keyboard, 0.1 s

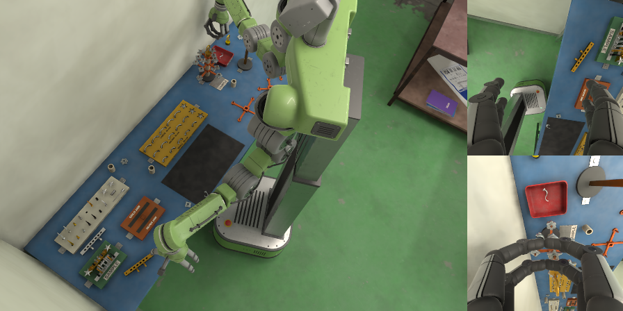R 25 1318 1346, -12 97 -19, 84 0 -54, 0, tips 18 -8 131, 18 6 131, -18 5 131, -18 -5 130. L -90 1293 285, 0 100 0, -93 0 38, 126, tips 18 74 147, 18 -74 147, -18 -74 147, -18 74 147. Base. Camera 1505, 8 88 47, 100 -9 0

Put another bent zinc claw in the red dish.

R> d2 f13 w3 q1
